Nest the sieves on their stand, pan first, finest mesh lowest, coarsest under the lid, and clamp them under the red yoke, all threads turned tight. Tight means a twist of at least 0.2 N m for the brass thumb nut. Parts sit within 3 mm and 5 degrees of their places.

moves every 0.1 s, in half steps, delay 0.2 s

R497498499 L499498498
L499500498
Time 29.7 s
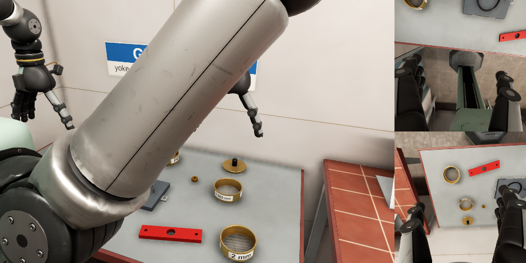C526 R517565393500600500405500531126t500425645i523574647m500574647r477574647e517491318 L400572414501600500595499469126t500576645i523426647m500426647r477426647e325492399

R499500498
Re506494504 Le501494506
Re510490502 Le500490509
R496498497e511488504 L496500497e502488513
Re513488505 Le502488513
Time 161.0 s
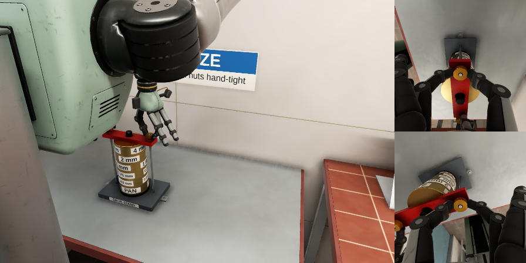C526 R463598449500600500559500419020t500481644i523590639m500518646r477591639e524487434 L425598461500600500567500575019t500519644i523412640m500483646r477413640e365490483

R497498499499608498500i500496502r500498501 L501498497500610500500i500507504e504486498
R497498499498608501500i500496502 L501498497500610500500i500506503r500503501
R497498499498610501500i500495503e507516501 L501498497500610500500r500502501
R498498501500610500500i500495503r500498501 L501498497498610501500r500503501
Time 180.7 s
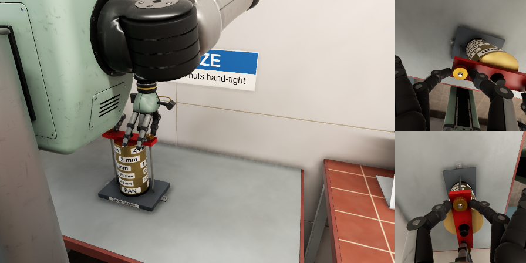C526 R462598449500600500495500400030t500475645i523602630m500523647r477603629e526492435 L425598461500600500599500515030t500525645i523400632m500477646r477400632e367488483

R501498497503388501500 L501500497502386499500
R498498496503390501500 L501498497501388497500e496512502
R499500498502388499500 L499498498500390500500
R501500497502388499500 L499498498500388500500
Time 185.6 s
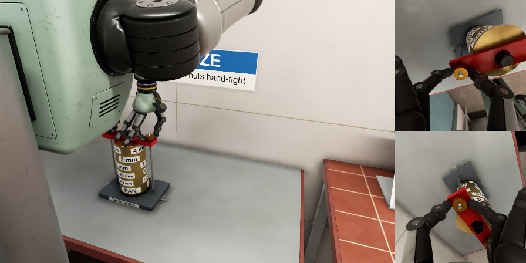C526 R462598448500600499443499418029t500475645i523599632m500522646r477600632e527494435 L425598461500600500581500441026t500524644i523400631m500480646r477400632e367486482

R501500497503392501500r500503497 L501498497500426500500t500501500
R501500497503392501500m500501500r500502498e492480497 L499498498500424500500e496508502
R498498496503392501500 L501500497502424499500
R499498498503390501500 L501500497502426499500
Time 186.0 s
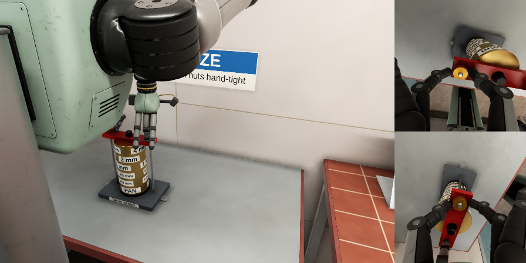C526 R462599448500600500521500402030t500475645i523599632m500523646r477602630e525491435 L425598461500600500600500493031t500525645i523398629m500477647r477398629e366488483

R501498497501390502500 L499498498500426500500
R501498497502392499500e488478499 L499498498500426500500e496504502
R501498497503392501500 L501498497502426499500
R498498496501416502500 L501498497502442499500
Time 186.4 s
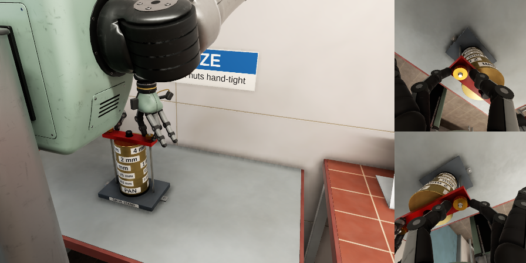C526 R462598448500600500586500448031t500475645i523599632m500523646r477603629e523486435 L425598462500600500588500548031t500525645i523397629m500477647r477398629e366490483

R500498496500460500500 L501500497500472500500
L501500497
hold
R499500498500500500500t500504500i500503497m500497500 Lt500496500m500504500
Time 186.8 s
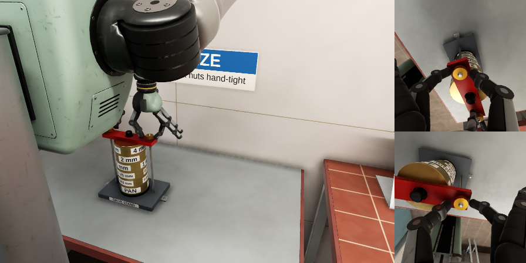C526 R462598448500600499600500494031t500475645i523599632m500523646r477603629e522484435 L425598462500600500567500574031t500525645i523397629m500477647r477398629e365491483

Rt500506500m500495500 Lt500495500m500505500
Lt500495500m500505500
Rt500506500m500499500 Lt500495500m500505500
Rt500506500m500501500 Lt500495500m500501500
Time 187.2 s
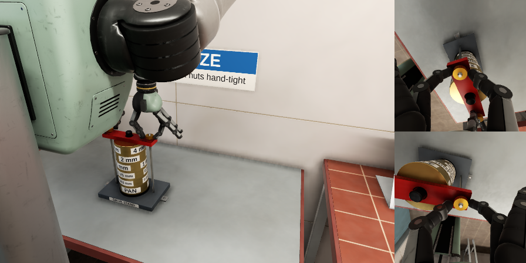C526 R462598448500600499600500494024t500479645i523599633m500521647r477603629e521485435 L425598462500600500568500574024t500522645i523397629m500480647r477398629e365491483

Rt500504498m500493498 Lt500495498i500501501m500508497r500501501
Rt500512495i500501499m500478492r500495504 Lt500487494i500505504m500523490r500503503
Rt500517492i500497502m500471487r500494505 Lt500478490i500506505m500535482r500505505
R501498497500522500500i500495504r500494505 L501498497500514500500t500476489i500506505m500536480r500506505
R501498497500558500500t500519491i500495504m500470485r500494505e506506499 L501496497500540500500t500476489i500506505m500536480r500506505
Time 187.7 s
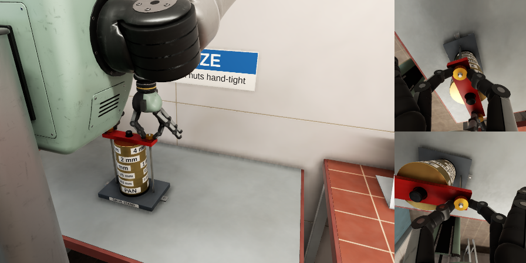C526 R462598448500600499600500494019t500482645i523596635m500519646r477599632e521485435 L425598462500600500568500574019t500519644i523401632m500483646r477400631e366491483

R501498497500586500500t500521490i500497502m500467483r500494505 L501496497500558500500i500506505r500506505
R501498497500594500500t500522489i500498501m500466482r500493505 L501498497500566500500i500507505r500507505
R502498499499594498500t500517492i500498501m500473488r500493504 L501498497500566500500i500507504r500507505e504488498
R505498502499596498500t500518492i500496502r500495503 L501496497500566500500
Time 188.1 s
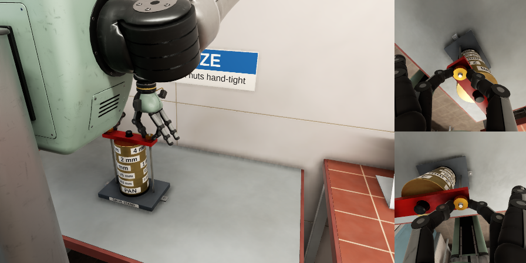C526 R461599448500600500577500436017t500483645i523590639m500517645r477591639e523487435 L425598462500600500593500538018t500519644i523409639m500483646r477409638e366490483

R505498502499596498500t500520490i500495503m500472486r500494503 L499496498500564500500i500506503r500504503
R507498501499598498500t500523489i500495503m500468484r500493504e511514499 L499498498500566500500i500507504r500502501
R508498498499598498500t500524488i500495503m500467482 L500498496500566500500
R510498497499596498500r500495502 L500496496501566502500i500506503r500499499
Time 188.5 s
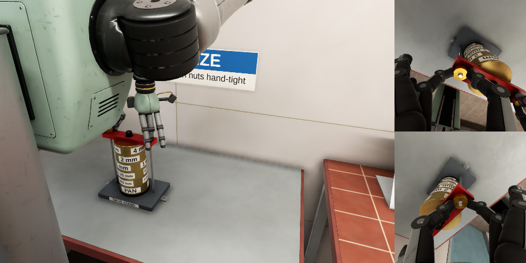C526 R461598448500600500526500403017t500483644i523585642m500517645r477584642e524491436 L425598462500600500600500496018t500519644i523416642m500484646r477413641e366488483

R511498495497596499500i500498501m500468483e513514498 L500498496501566502500r500502501e505490497
R511498495497598499500e510512497 L500498496501568502500
R512498492498596496500r500498501e509514500 L500496496500566500500r500504502
R514498488498596496500e511516499 L498498496498568501500
